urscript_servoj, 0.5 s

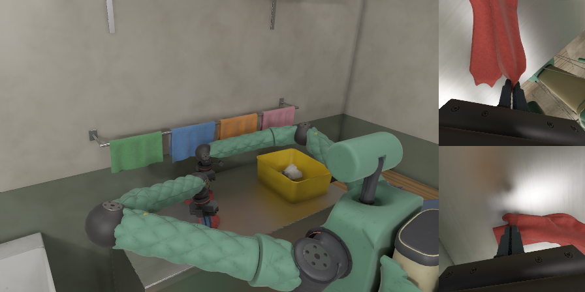R joints 101 22 -105 87 99 -84 160, 859 -4 83, -1 -7 -100, -99 13 0, 2. L joints 114 51 -117 124 110 -74 4, 607 184 87, -19 -10 -98, -86 -47 22, 5. Torso joints 641. Base. Camera -270 881 948, 70 -59 -40, -64 -77 3
servoj([1.7704, 0.3863, -1.8253, 1.5211, 1.7236, -1.4643, 2.7980]) # right
rq_move(249) # right
servoj([1.9917, 0.8893, -2.0412, 2.1729, 1.9161, -1.2892, 0.0767]) # left
rq_move(243) # left
set_torso([0.641])
set_base([0.000, 0.000, 0.0000])

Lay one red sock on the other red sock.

servoj([1.7177, 0.3161, -1.8293, 1.4240, 1.6968, -1.4391, 2.7785]) # right
rq_move(255) # right
servoj([1.8912, 0.9247, -2.0404, 2.0262, 2.0936, -1.3375, -0.1606]) # left
rq_move(239) # left
set_base([0.000, 0.000, -0.0003])
